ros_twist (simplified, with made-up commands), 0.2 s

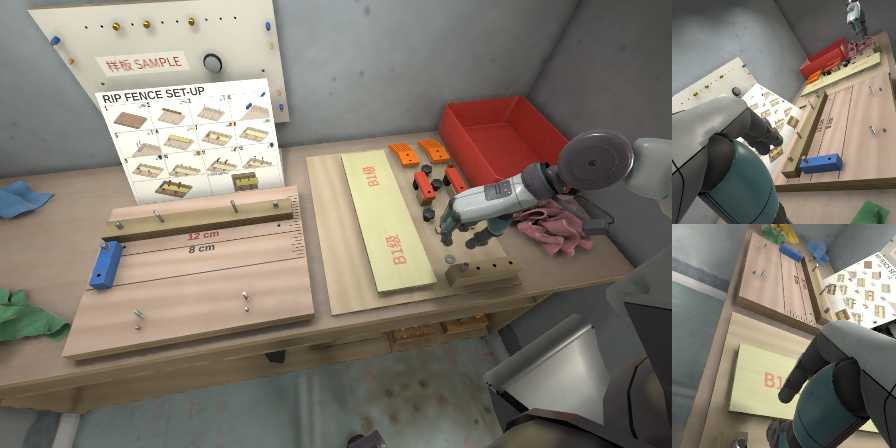R 318 -415 146, 1 0 -100, 62 79 0, 12, tips 22 35 153, 23 80 155, 9 54 93. L 634 512 241, 9 -34 -94, -22 91 -35, 119, tips 21 14 152, 30 -130 154, 6 -130 154. Base. Head -27 54. Camera 142 -34 655, 53 -27 -81, -46 -89 0

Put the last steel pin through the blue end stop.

right_twist: {linear: {x: -0.099, y: -0.100, z: -0.045}, angular: {x: 0.00, y: 0.00, z: 0.00}}
right_gripper: {position: 0.012}
right_thumb: {thumb_x: 0.000, thumb_y: 0.000, thumb_z: 0.000}
right_index: {index_x: 0.000, index_y: 0.000, index_z: 0.000}
right_middle: {middle_x: 0.000, middle_y: 0.000, middle_z: 0.000}
left_twist: {linear: {x: 0.000, y: 0.000, z: 0.000}, angular: {x: 0.00, y: 0.00, z: 0.00}}
left_gripper: {position: 0.119}
left_thumb: {thumb_x: 0.000, thumb_y: 0.000, thumb_z: 0.000}
left_index: {index_x: 0.000, index_y: 0.000, index_z: 0.000}
left_middle: {middle_x: 0.000, middle_y: 0.000, middle_z: 0.000}
cmd_vel: {linear: {x: 0.000, y: 0.000}, angular: {z: 0.00}}
head: {pan: 0.00, tilt: 0.00}
